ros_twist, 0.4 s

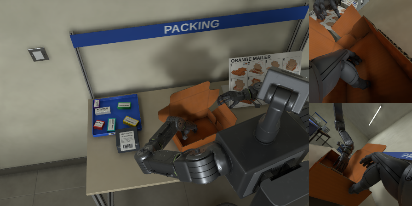R 475 -187 137, 15 66 -74, 17 72 68, 72, tips 12 -4 104, 18 81 106, 3 80 105, -11 81 102, -24 81 89. L 463 23 14, 1 -1 -100, -20 98 -1, 57, tips 12 -3 104, 18 -74 106, 4 -73 105, -11 -75 102, -23 -76 91. Base. Camera -295 492 1327, 61 -22 -76, -40 -92 -5

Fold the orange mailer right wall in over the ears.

right_twist: {linear: {x: -0.005, y: 0.163, z: 0.030}, angular: {x: -0.02, y: 0.01, z: 0.00}}
right_gripper: {position: 0.068}
right_thumb: {thumb_x: 0.003, thumb_y: 0.007, thumb_z: 0.003}
right_index: {index_x: 0.000, index_y: 0.000, index_z: 0.000}
right_middle: {middle_x: 0.000, middle_y: 0.000, middle_z: 0.000}
right_ring: {ring_x: 0.000, ring_y: 0.000, ring_z: 0.000}
right_little: {little_x: 0.000, little_y: 0.000, little_z: 0.000}
left_twist: {linear: {x: 0.000, y: 0.000, z: 0.000}, angular: {x: 0.00, y: 0.00, z: 0.00}}
left_gripper: {position: 0.055}
left_thumb: {thumb_x: 0.000, thumb_y: 0.002, thumb_z: 0.002}
left_index: {index_x: 0.000, index_y: 0.000, index_z: 0.000}
left_middle: {middle_x: 0.000, middle_y: 0.000, middle_z: 0.000}
left_ring: {ring_x: 0.000, ring_y: 0.000, ring_z: 0.000}
left_little: {little_x: 0.000, little_y: 0.000, little_z: 0.000}
cmd_vel: {linear: {x: 0.000, y: 0.000}, angular: {z: 0.000}}
